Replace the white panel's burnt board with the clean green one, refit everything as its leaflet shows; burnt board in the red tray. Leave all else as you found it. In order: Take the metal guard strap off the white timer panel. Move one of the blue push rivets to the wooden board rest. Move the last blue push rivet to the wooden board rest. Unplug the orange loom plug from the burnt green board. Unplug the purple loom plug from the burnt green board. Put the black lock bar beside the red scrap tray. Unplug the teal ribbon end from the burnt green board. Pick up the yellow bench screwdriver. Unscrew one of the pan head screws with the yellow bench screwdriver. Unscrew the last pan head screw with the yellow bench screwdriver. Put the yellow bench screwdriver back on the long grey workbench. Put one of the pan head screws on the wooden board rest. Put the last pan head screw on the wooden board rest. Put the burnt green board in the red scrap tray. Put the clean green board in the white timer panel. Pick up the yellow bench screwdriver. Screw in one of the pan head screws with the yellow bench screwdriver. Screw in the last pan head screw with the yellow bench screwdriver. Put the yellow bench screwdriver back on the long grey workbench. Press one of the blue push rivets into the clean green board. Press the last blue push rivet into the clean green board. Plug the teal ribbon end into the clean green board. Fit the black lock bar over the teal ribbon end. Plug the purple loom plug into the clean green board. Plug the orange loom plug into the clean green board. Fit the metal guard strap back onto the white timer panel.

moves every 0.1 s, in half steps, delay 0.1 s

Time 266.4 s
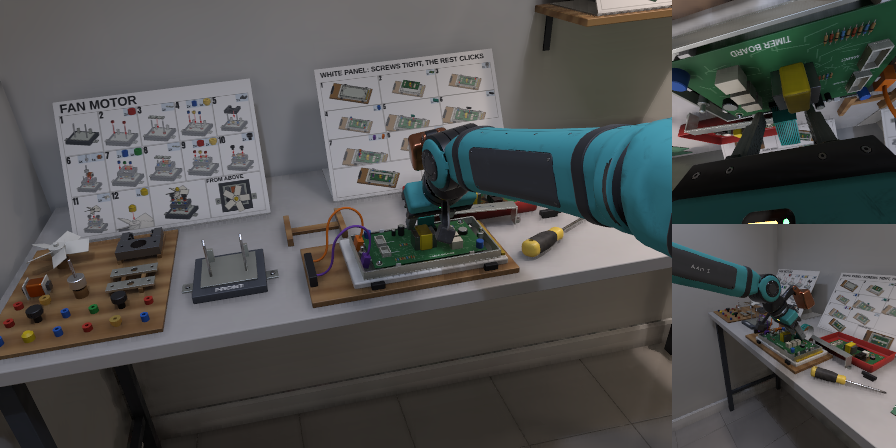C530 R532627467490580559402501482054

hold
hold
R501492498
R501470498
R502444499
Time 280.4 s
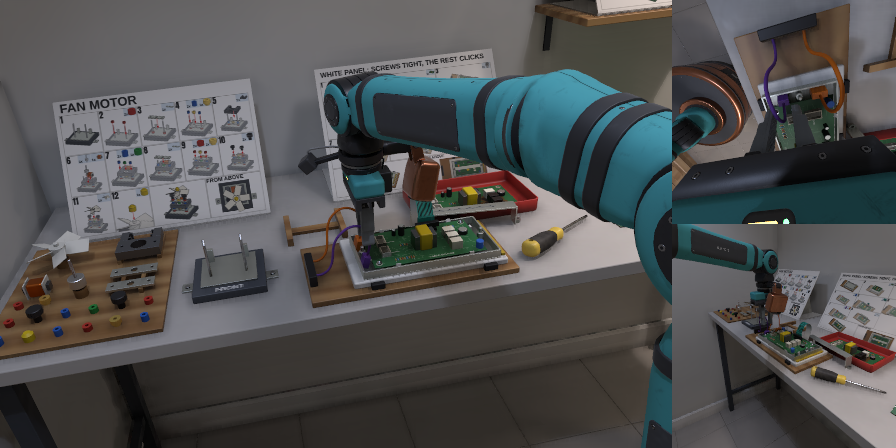C530 R504621446500600500483500599023

R499540498
R501542498
R501534498
R501528498
R501518498
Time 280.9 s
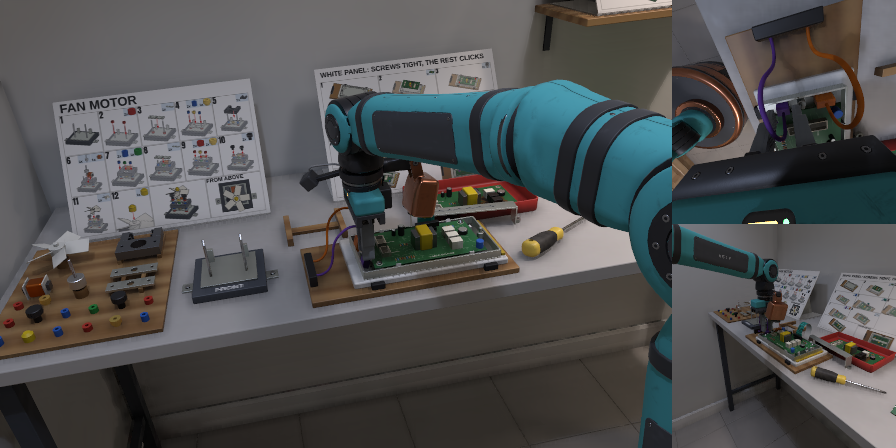C530 R503629446500600500483500599023

hold
hold
hold
R501498498501500502477
hold
hold
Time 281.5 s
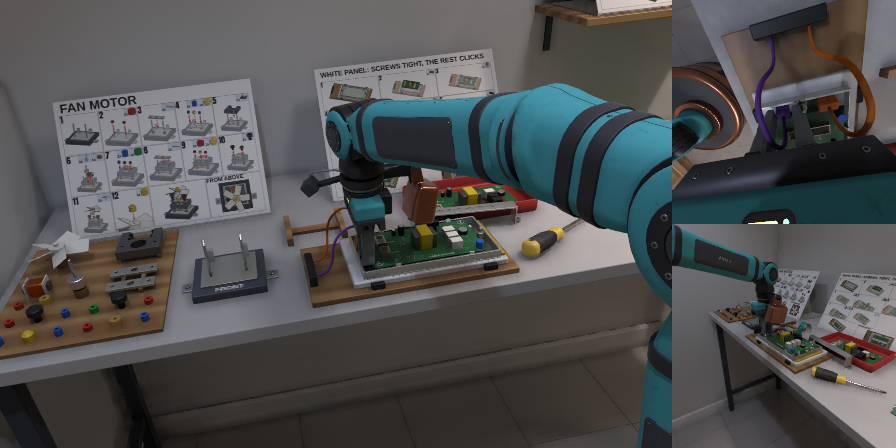C530 R503631446500600500483500599017

hold
R501498498500500500500
hold
R501494498
R501486498
R503474497502500499500
R504458499501500496500
R513454502502500487500
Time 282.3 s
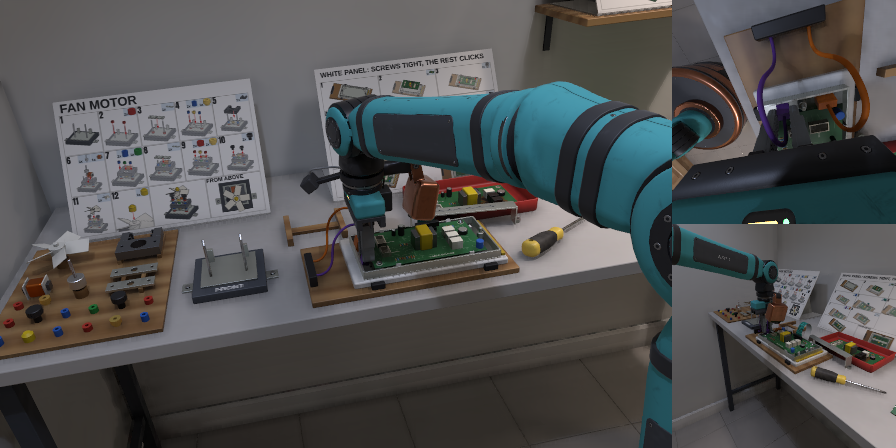C530 R503629446500600500483500598017

R533464513504500472500
R547480519508500462500
R548494521507500460500
R538500516506500469500
R524500510504500480500
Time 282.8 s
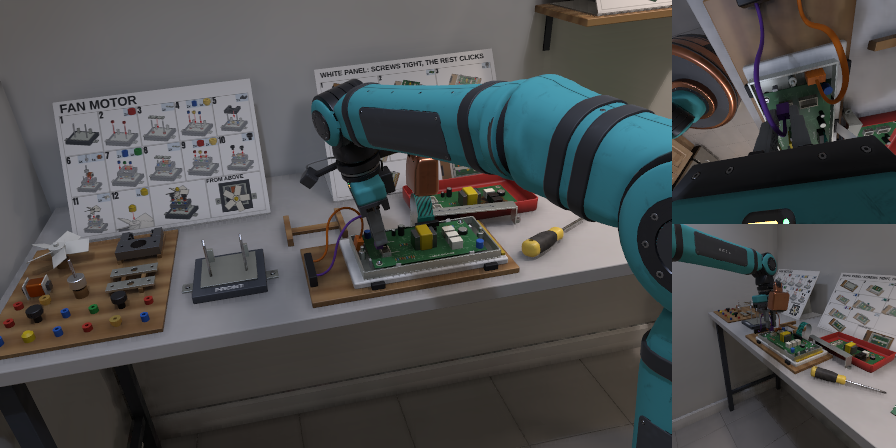C530 R510624449521598504483500598017

hold
hold
R501498498
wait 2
R501502498
R501506498
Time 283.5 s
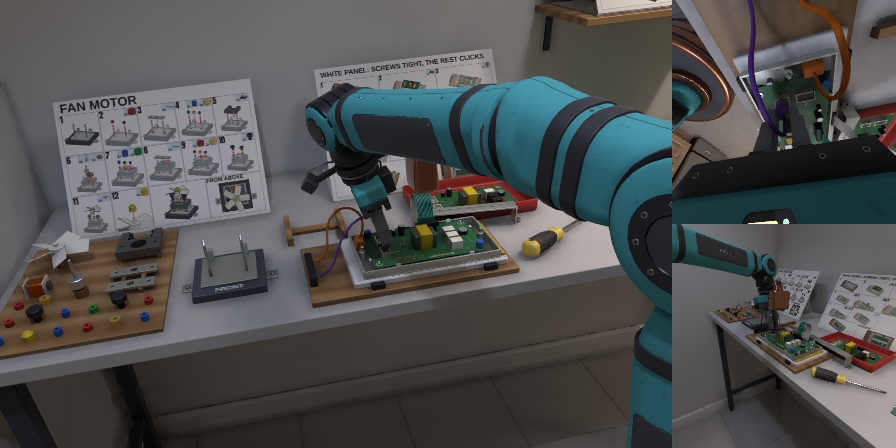C530 R512624450527596505483499598017

R501510498
R501510498
R503510497
R503510497
R501512498
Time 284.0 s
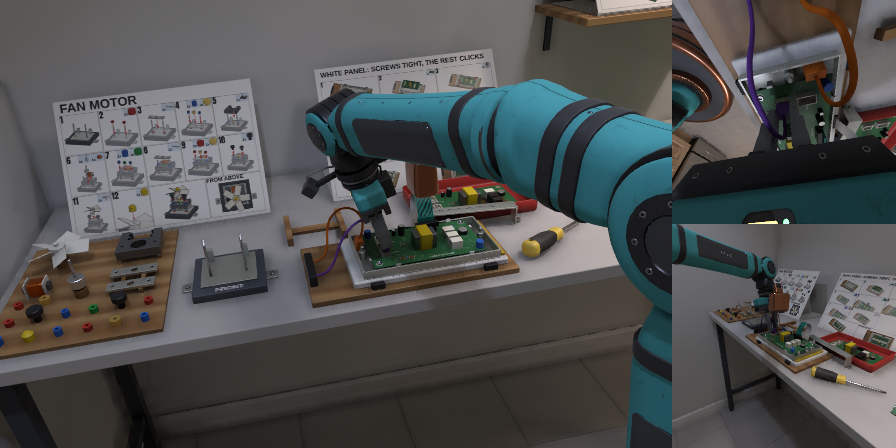C530 R512626450527596505483499598017

R502512499
R504512499499500498500
R504516499
R504518499
hold
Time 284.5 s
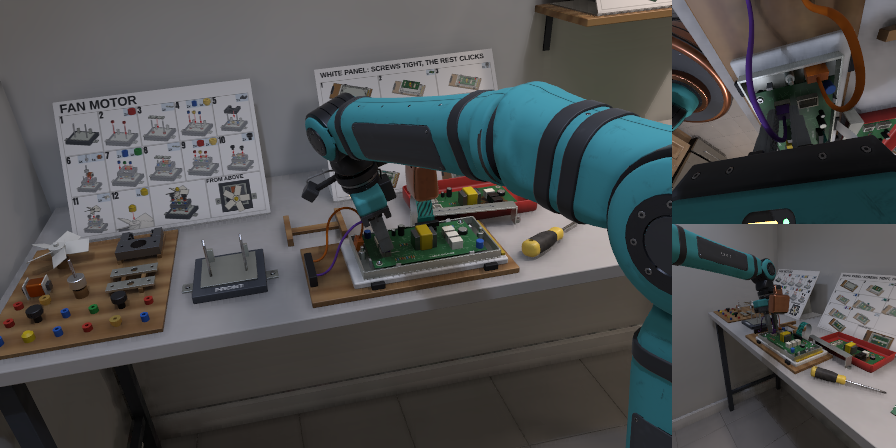C530 R512628450528596506482499598017

R504514499
R503508497
R503504497
R503500497
R501496498
R501494498
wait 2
R501494498500500500512
hold
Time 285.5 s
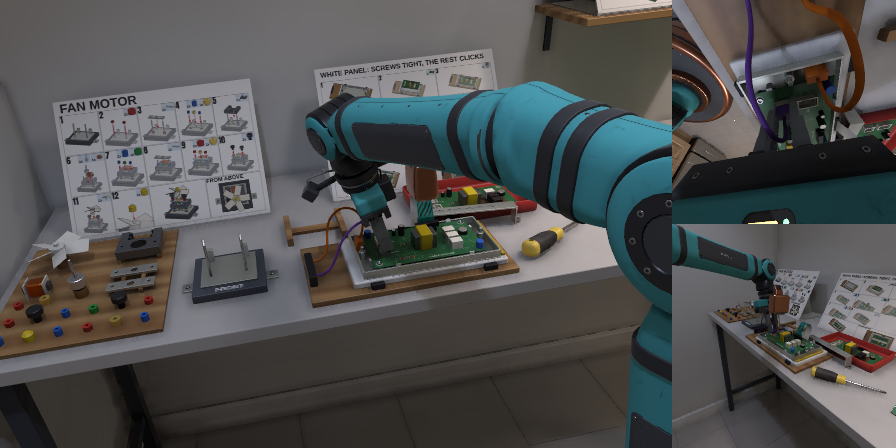C530 R512628450528596505483499598017

hold
hold
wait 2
R503492497
R503472497
R500446500499500504500
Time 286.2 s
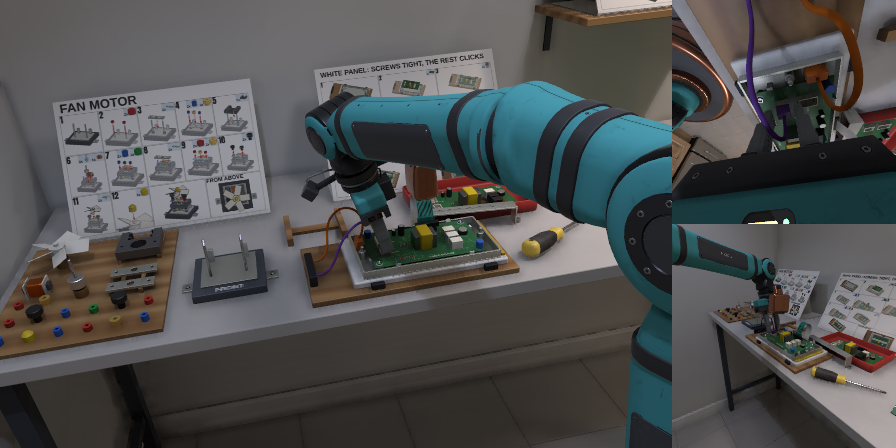C530 R512627450528596505483500598029

R490418507496500516500
R475410522495500526500
R453430545494500537500
R439464562493500540500
R449508553495500533500
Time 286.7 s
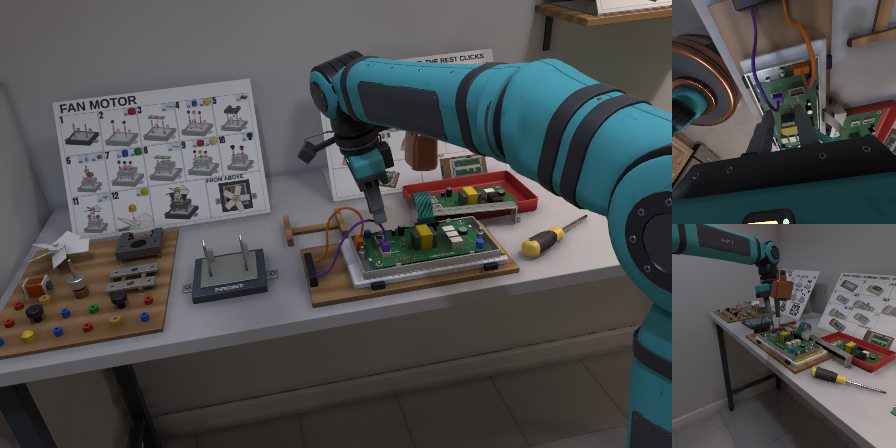C530 R508613453515599503483500598029

R469536530496500522500
R490550507
R498548499
R499534498
hold
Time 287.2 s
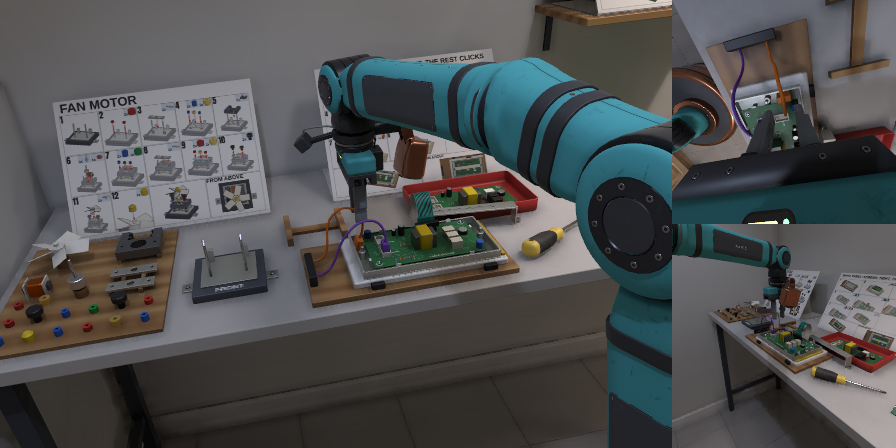C530 R501619460500600500483500598029

hold
hold
R501500498
R501514498
R501530498
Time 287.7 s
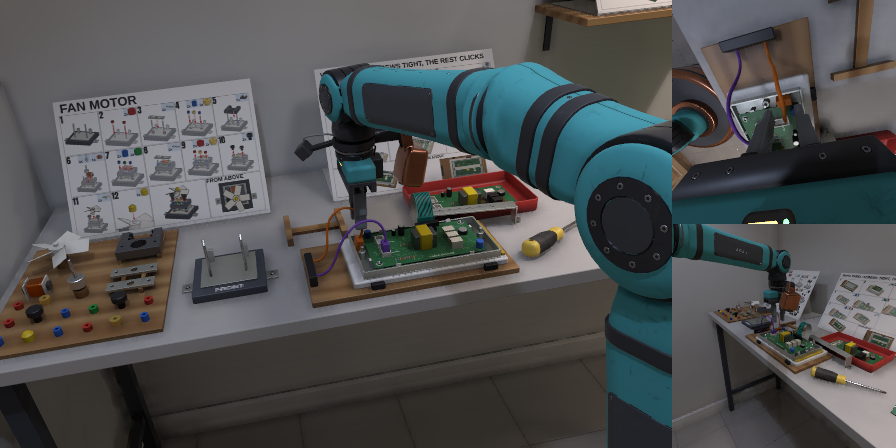C530 R501621460500600500483500598029

R499540498
R499540498
R501532498
R501524498
R503514497
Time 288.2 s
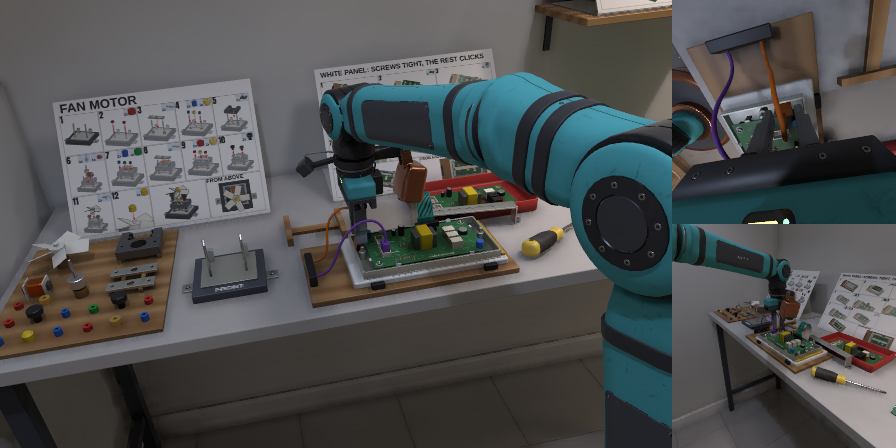C530 R501629460500600500483500598029

R501506498
hold
hold
R502498499500500500471
hold
hold
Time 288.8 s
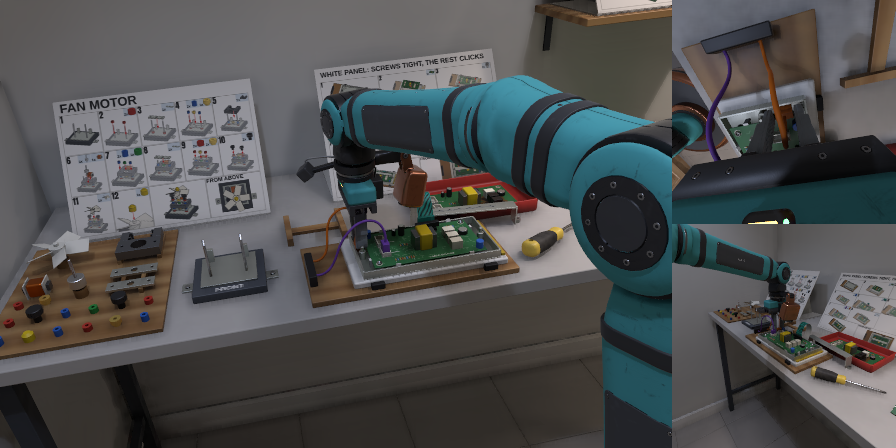C530 R501631460500600500483500598023

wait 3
R501494498
R501484498
R505472496501500498500
R517458495502500487500
R533452492505500476500
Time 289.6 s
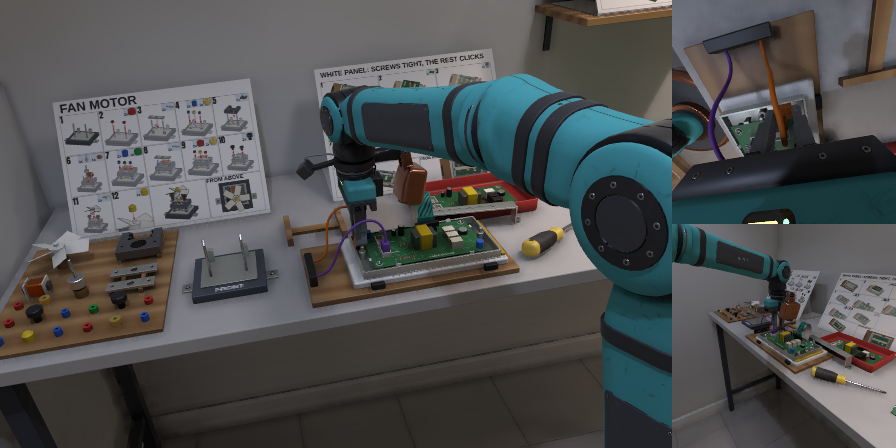C530 R501629460500600500483500598023

R550464492506500465500
R557480489507500460500
R545496491506500469500
hold
hold
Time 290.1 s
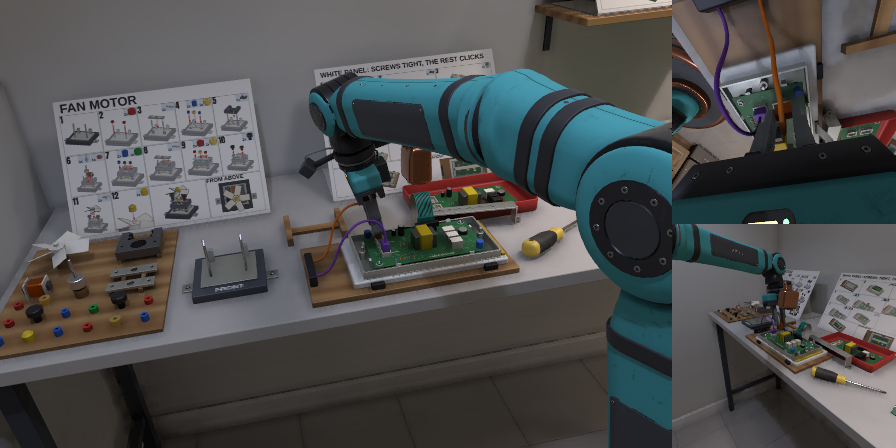C530 R509623458522598504482500598023

hold
hold
R501500498
R501504498499500498500
R501508498501500496500
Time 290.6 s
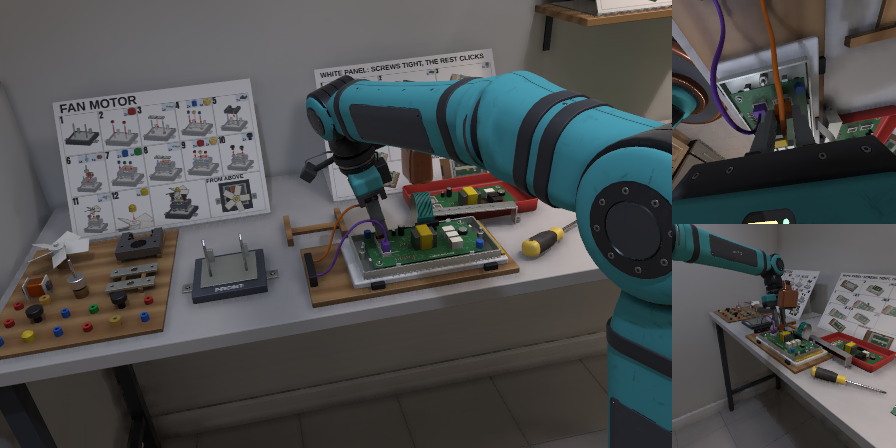C530 R510624458525597505482500598023

R502510499
R501510498
R503510497
R503512497
R504512499
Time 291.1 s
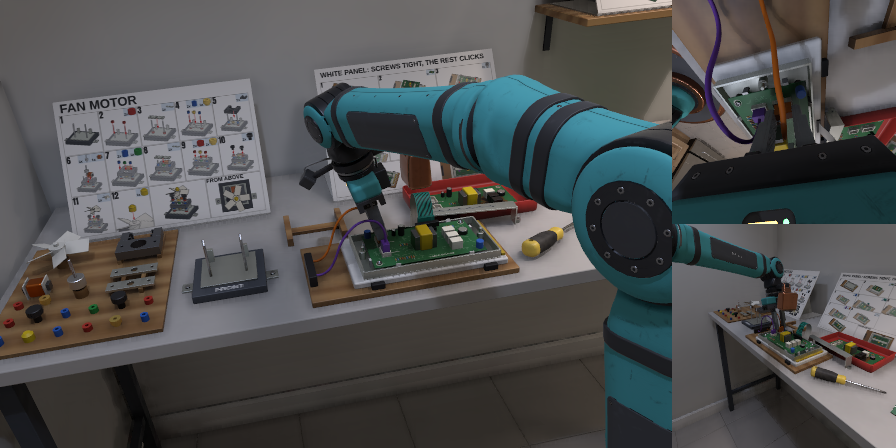C530 R510627458527596505482500598023

R502512499
R502514499
R504516499
hold
hold
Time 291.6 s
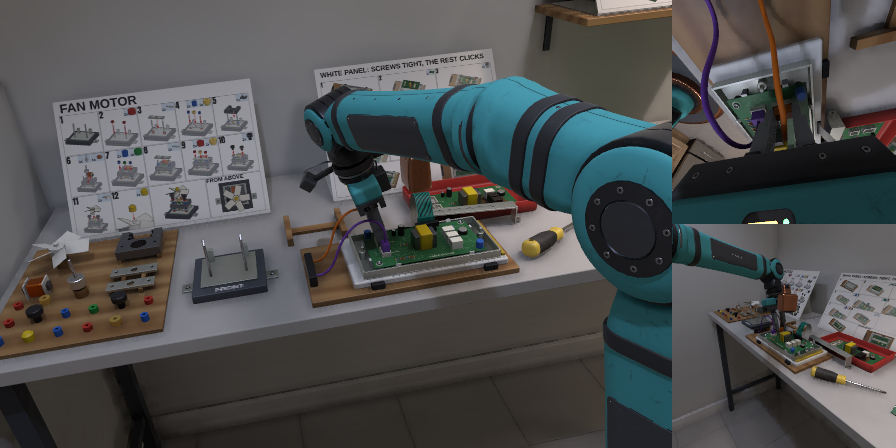C530 R510628458526596505482500598023

R501508498
R501504498
R501498498
R501494498
R501492498
hold
hold
R501496498
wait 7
R501498498500500500510
R501498498500500500505
hold
hold
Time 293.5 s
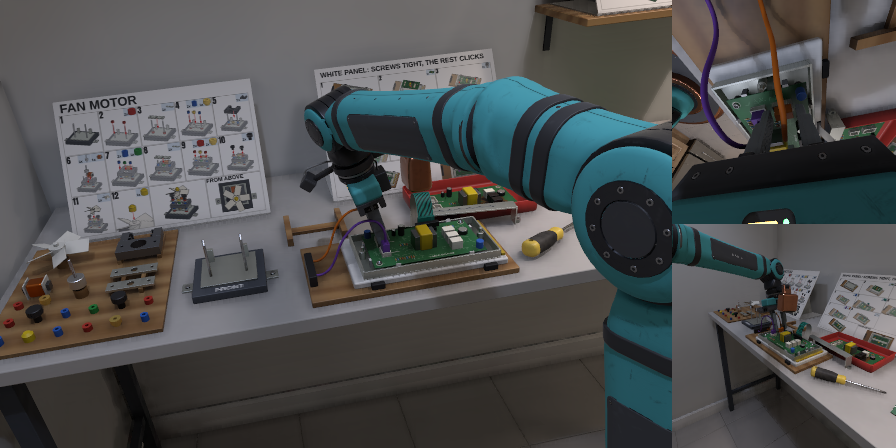C530 R510628458526596505482500598027

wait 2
R502494499
R501472498
R504444499
R517422508499502504500
R537414520499504511500
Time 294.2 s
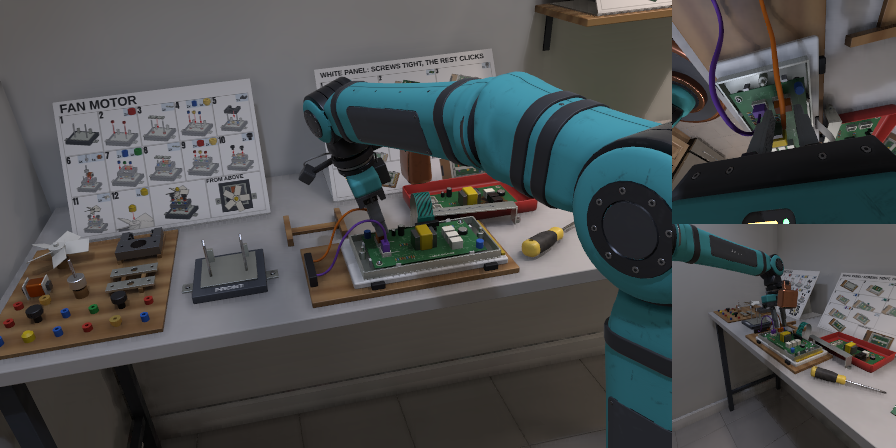C530 R511622458526596505482500598028

R568436540498506515500
R592464556499506517500
R609488566498506515500
R615496570498506515500
R617498570500506515500
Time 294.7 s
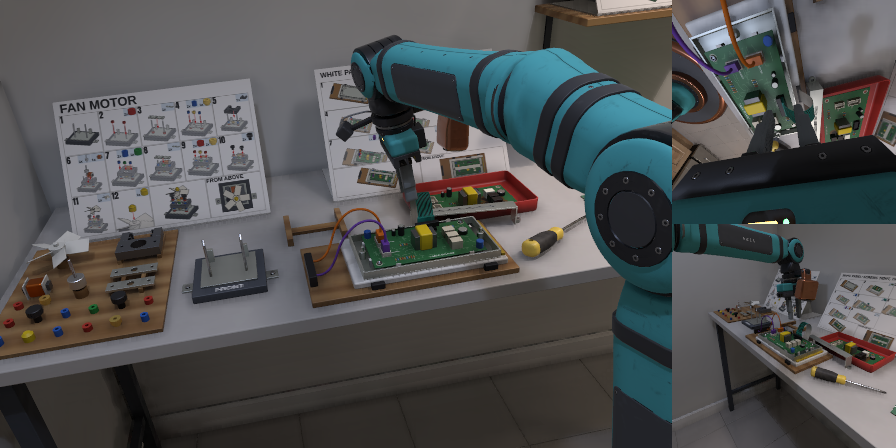C530 R527613469516599502486500599028

R617500570500506515500
R609516566498506515500
R599536560498508515500
R571554542498506515500
R542562523500506513500
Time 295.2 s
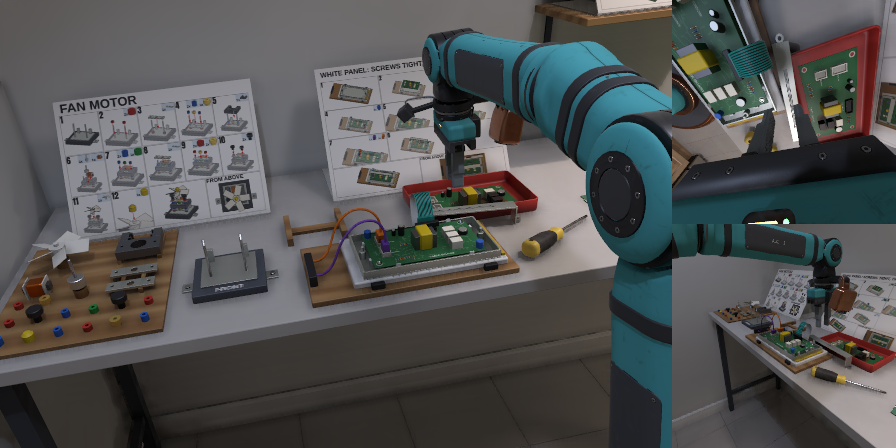C530 R549617484504600500491500600028

R517546508
hold
hold
R499500498
hold
hold
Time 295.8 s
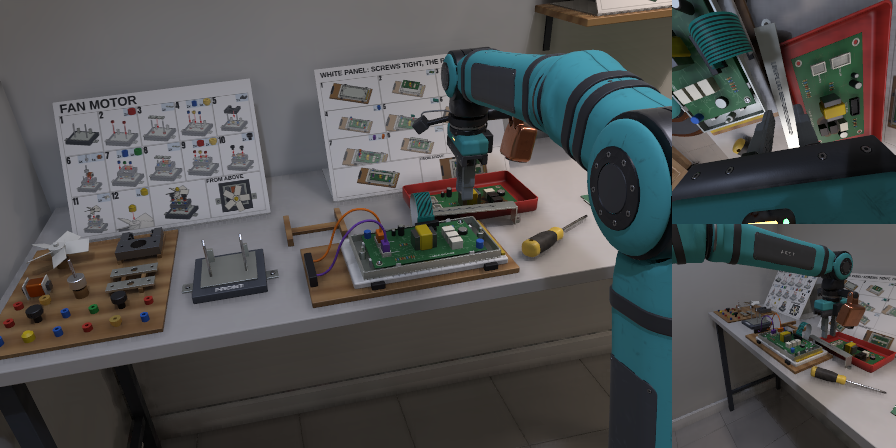C530 R553624486500600500493500600028

hold
R501498498500500500510
hold
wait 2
R499500498
R500518500
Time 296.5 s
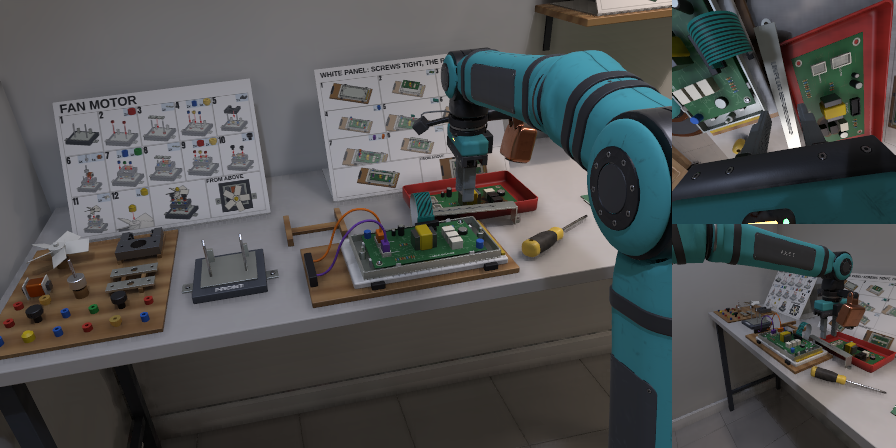C530 R553624486500600500493500600038

R502540499
R502552499
R501546498
R501530498
hold
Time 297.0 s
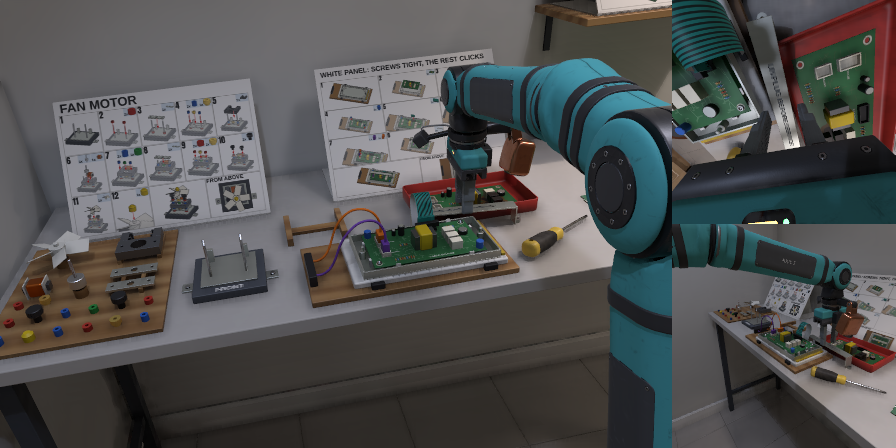C530 R553632486500600500493500600038

hold
hold
R499498498
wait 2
R501498498500500500462
hold
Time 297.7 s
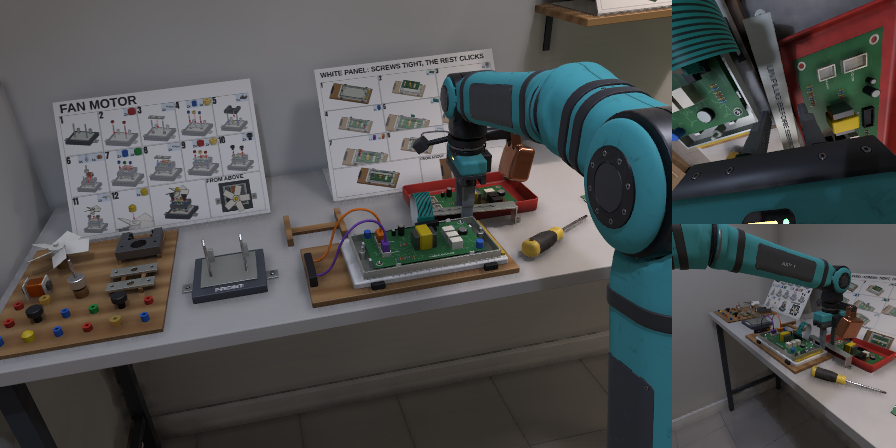C530 R553634486500600500493500600038

hold
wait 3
R499494498
R499480498
R499458498
R501428498
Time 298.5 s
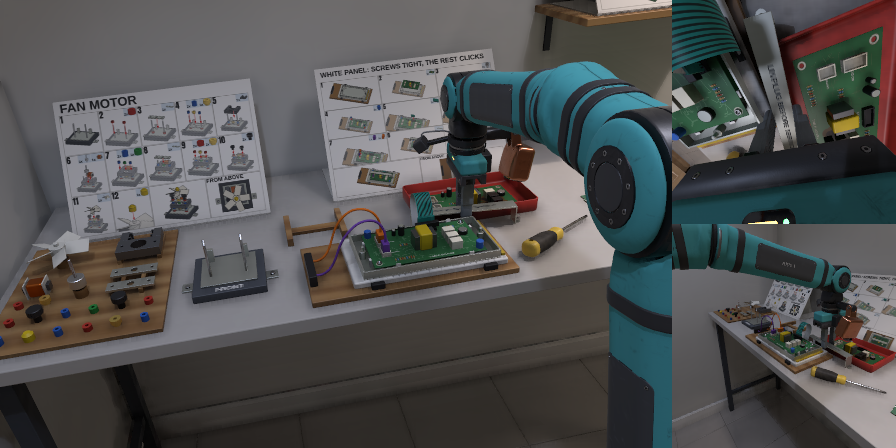C530 R553633486500600500493500600025

R501402498
R501388498
R499382496
R489386478500496500500
R478396454500492500500
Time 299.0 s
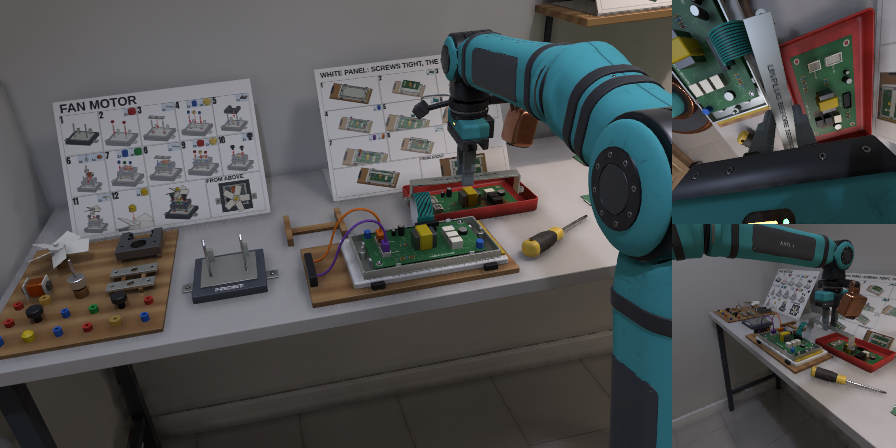C530 R553614486500600500493500600025

R462428420500488500500
R447462392500488500500
R436486381500488500500
R429496386500488500500
R420502413
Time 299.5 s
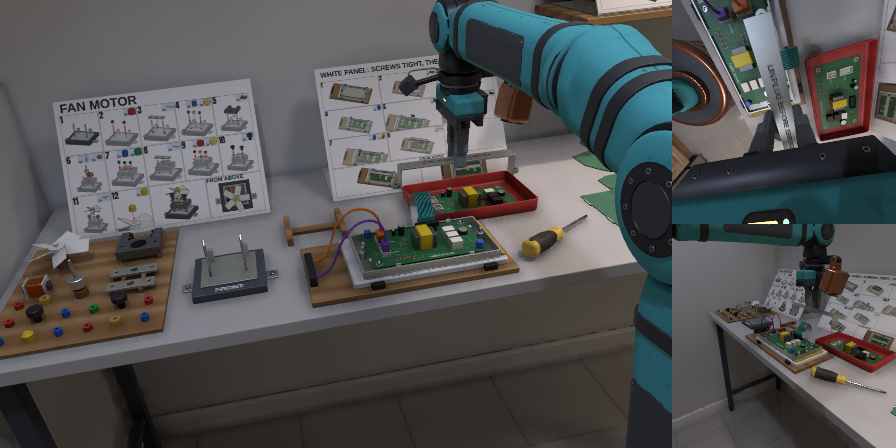C530 R545601469500600500486500599025

R414510442
R431542470
R458574485
R484590494
R497584497
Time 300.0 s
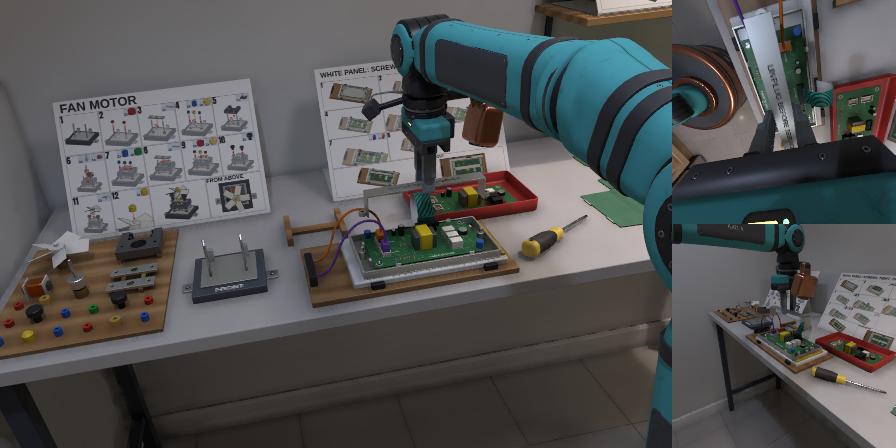C530 R529607457501600500483500598025

R499554498
R501526498
hold
hold
hold
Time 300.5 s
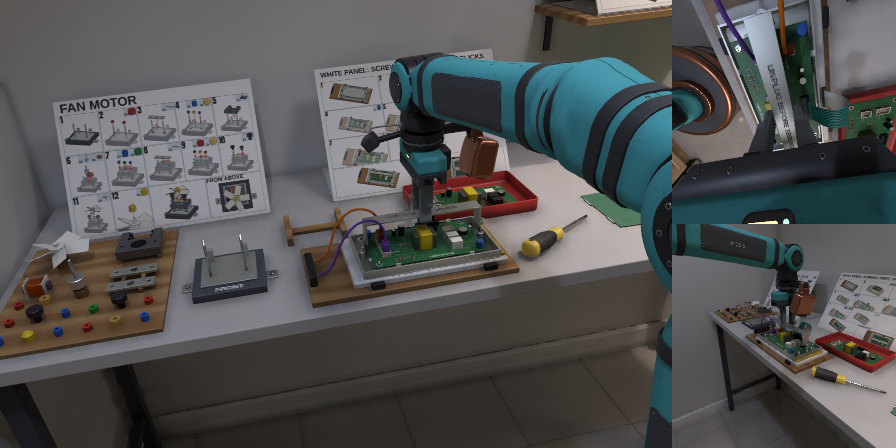C530 R529619457500600500483500598025

R501500498
R501504498
R501508498
R501510498
R501510498
R499510498
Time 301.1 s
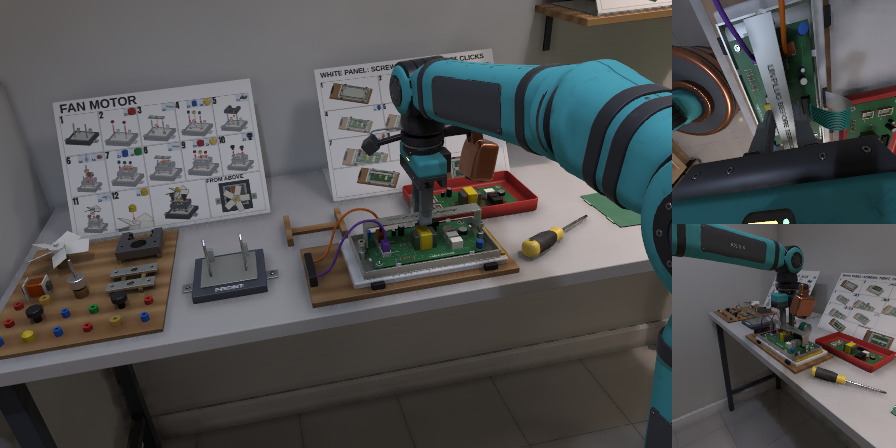C530 R529620457500600500483500598025

R499510498
R499512498
R501512498501500502500
R501510498
R501512498
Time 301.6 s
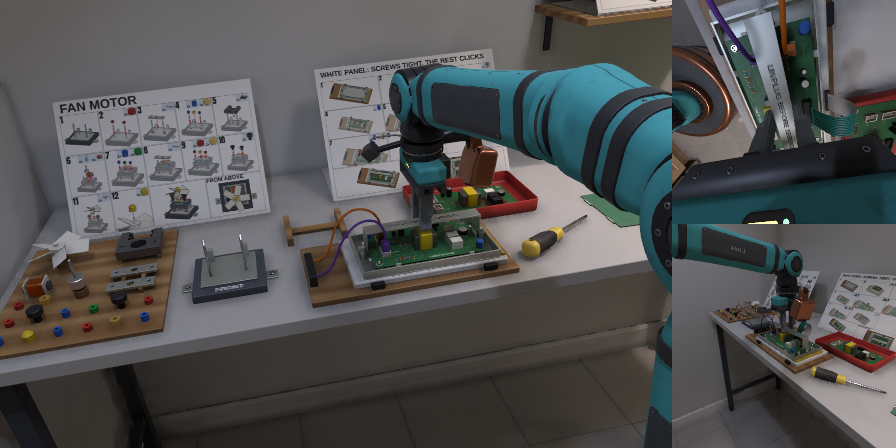C530 R529623457500600500482500598025

R501516498
R501518498
hold
hold
R501510498
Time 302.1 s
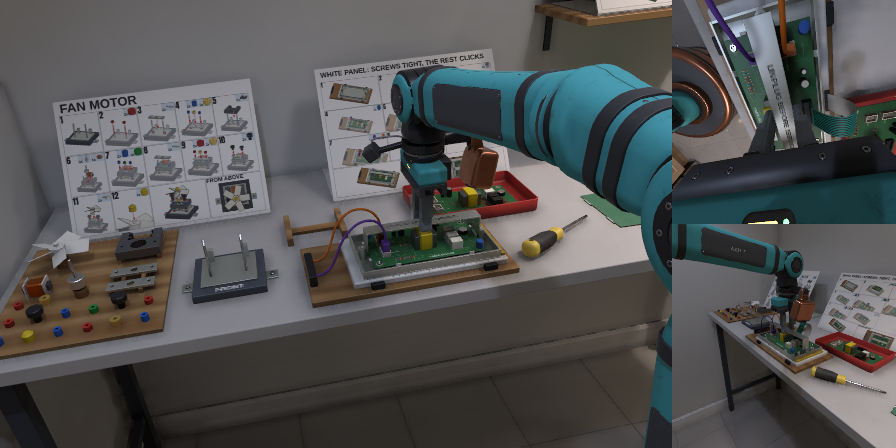C530 R529623457500600501482499598025

R501506498
R501500498
R501496498
R501492498
hold
hold
R501496498
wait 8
R501498498500500500513
hold
hold
hold
hold
hold
R501486498
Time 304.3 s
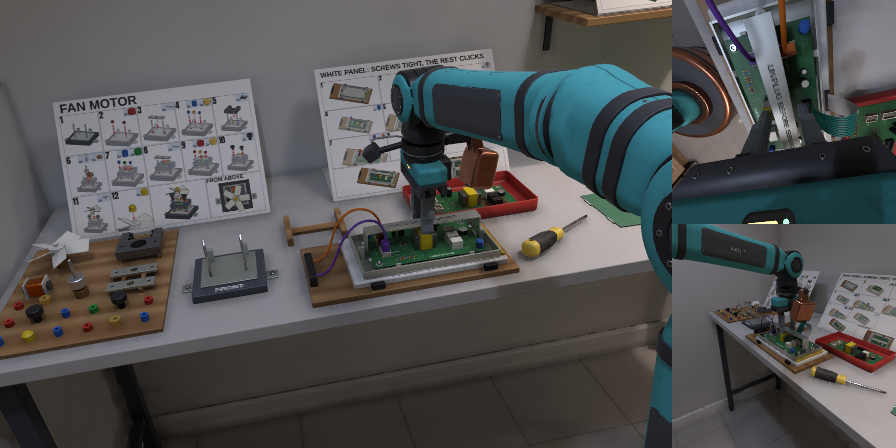C530 R529623457500600500482500598038

R501462498
R501434498
R499408498
R501392496
R502382491
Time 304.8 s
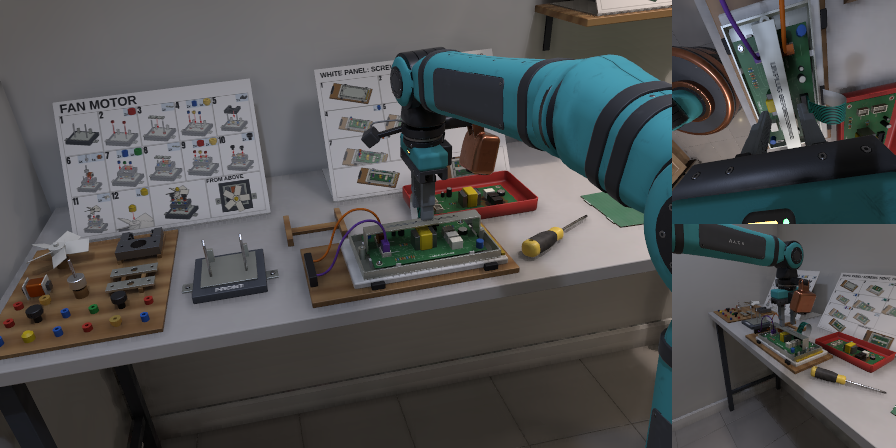C530 R529614457500600500482499598038

R504394480
R506424465
R507458460
R506482471
hold
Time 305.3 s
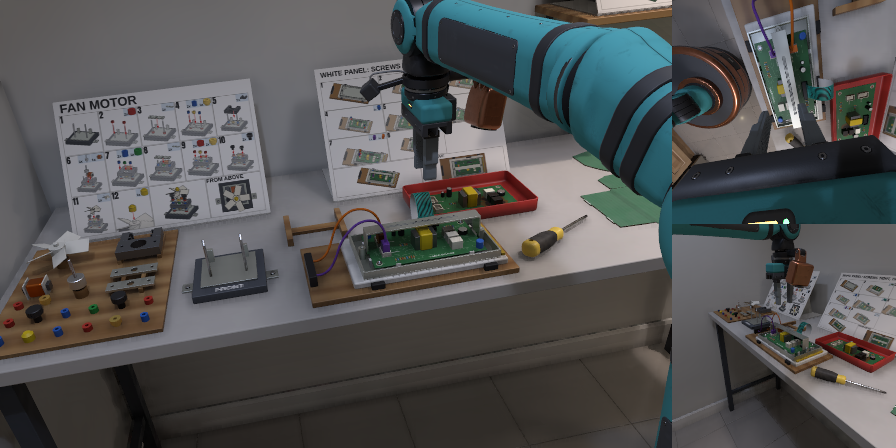C530 R530595453500600501482499598038

hold
hold
hold
hold
hold
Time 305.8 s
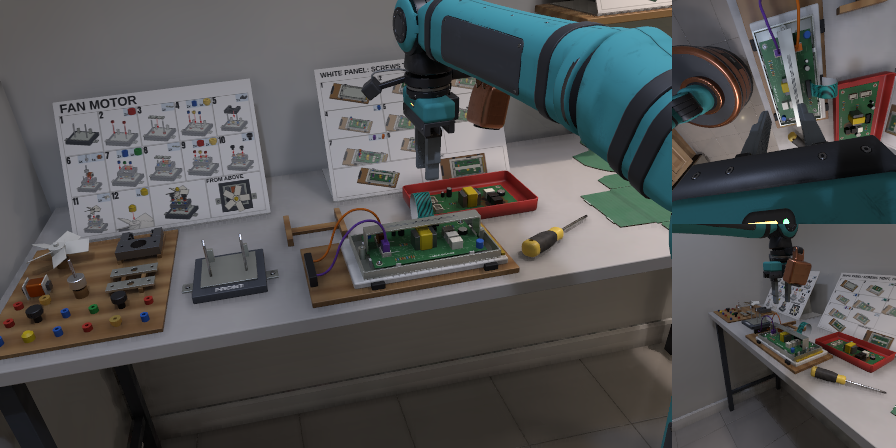C530 R530595451500600500482500598038

hold
hold
hold
hold
hold
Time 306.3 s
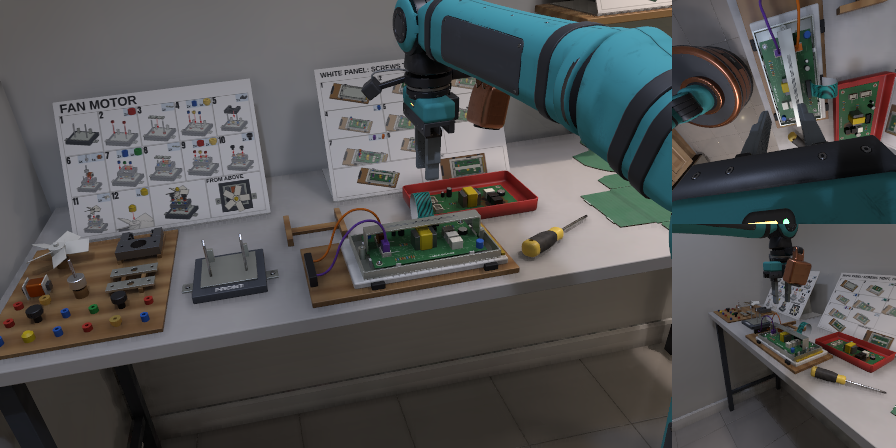C530 R530595451500600500482500598038

done
